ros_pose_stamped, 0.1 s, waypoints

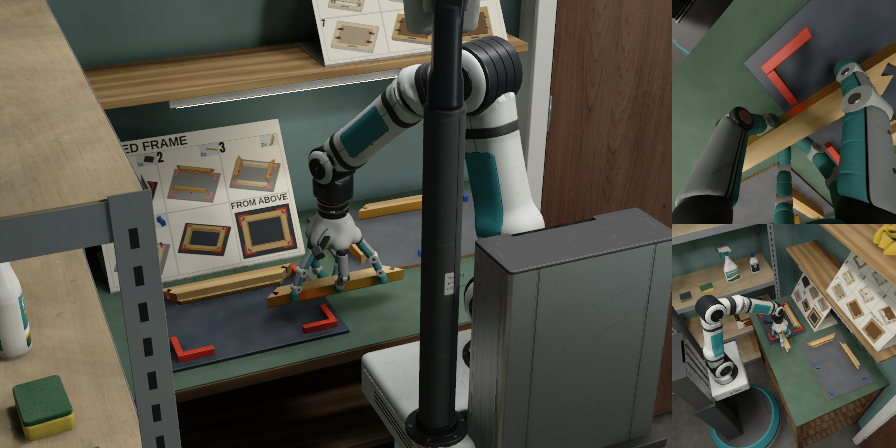R 465 150 66, 6 -1 -100, 100 -1 6, 29, tips 0 -24 147, 89 -29 145, 12 18 146, -12 18 146, -90 -29 145. Base. Camera -1056 694 976, 84 -31 -44, -35 -94 -2
pose: {position: {x: 0.4647, y: 0.1502, z: 0.0658}, orientation: {x: 0.710, y: 0.703, z: 0.020, w: 0.025}}
gripper: {position: 0.0286}
thumb: {thumb_x: 0.0000, thumb_y: -0.0238, thumb_z: 0.1466}
index: {index_x: 0.0890, index_y: -0.0291, index_z: 0.1450}
middle: {middle_x: 0.0121, middle_y: 0.0176, middle_z: 0.1462}
ring: {ring_x: -0.0124, ring_y: 0.0178, ring_z: 0.1462}
little: {little_x: -0.0895, little_y: -0.0291, little_z: 0.1447}
base: {forward: 0.0000, left: 0.0000, turn_left: 0.000}

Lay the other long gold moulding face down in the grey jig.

pose: {position: {x: 0.4518, y: 0.2046, z: 0.0648}, orientation: {x: 0.718, y: 0.696, z: 0.020, w: 0.019}}
gripper: {position: 0.0141}
thumb: {thumb_x: 0.0000, thumb_y: -0.0084, thumb_z: 0.1383}
index: {index_x: 0.0888, index_y: -0.0289, index_z: 0.1451}
middle: {middle_x: 0.0102, middle_y: 0.0036, middle_z: 0.1402}
ring: {ring_x: -0.0104, ring_y: 0.0058, ring_z: 0.1412}
little: {little_x: -0.0892, little_y: -0.0290, little_z: 0.1449}
base: {forward: -0.0001, left: 0.0001, turn_left: 0.000}
